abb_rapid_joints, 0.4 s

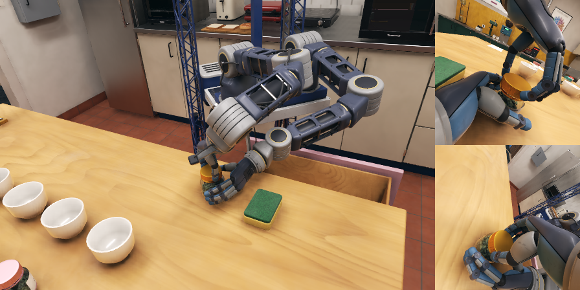R joints -11 78 -85 67 42 105 109, 664 -379 976, -1 0 -100, -98 -18 1, 46, tips 13 10 104, 16 69 105, 3 69 106, -11 63 102. L joints 6 97 81 91 9 -14 -24, 660 -381 937, -33 -90 -28, -94 34 0, 81, tips 13 10 103, 18 -89 104, 4 -90 105, -10 -90 102. Torso joints 543. Camera 1257 -499 1456, -81 20 -56, 29 96 -7
T_ROB_R: MoveAbsJ [-10.9,78.1,-85.2,66.9,42.4,104.6,109.4], vmax, fine, tool0;
T_ROB_R: g_MoveTo 45.8;
T_ROB_R: Set_thumb [13.0,10.4,104.3];
T_ROB_R: Set_index [16.4,68.5,105.1];
T_ROB_R: Set_middle [2.9,69.0,105.5];
T_ROB_R: Set_ring [-11.0,62.5,102.4];
T_ROB_L: MoveAbsJ [6.4,96.8,80.6,90.5,9.3,-13.7,-23.5], vmax, fine, tool0;
T_ROB_L: g_MoveTo 80.6;
T_ROB_L: Set_thumb [13.0,10.2,102.8];
T_ROB_L: Set_index [17.6,-88.8,103.9];
T_ROB_L: Set_middle [3.6,-89.8,104.9];
T_ROB_L: Set_ring [-10.4,-90.2,102.5];
Set_torso [543.4];

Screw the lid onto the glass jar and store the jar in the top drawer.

T_ROB_R: MoveAbsJ [-10.9,78.0,-85.2,67.0,42.4,104.4,109.4], vmax, fine, tool0;
T_ROB_R: g_MoveTo 30.4;
T_ROB_R: Set_thumb [13.6,48.8,92.2];
T_ROB_R: Set_index [17.0,44.7,99.5];
T_ROB_R: Set_middle [4.2,56.4,103.0];
T_ROB_R: Set_ring [-10.6,59.1,101.7];
T_ROB_L: MoveAbsJ [11.0,94.5,79.8,93.7,10.2,-12.2,-22.8], vmax, fine, tool0;
T_ROB_L: Set_thumb [12.4,10.8,102.8];
T_ROB_L: Set_index [17.6,-89.3,103.8];
T_ROB_L: Set_middle [3.6,-90.1,105.0];
T_ROB_L: Set_ring [-10.3,-89.9,102.6];
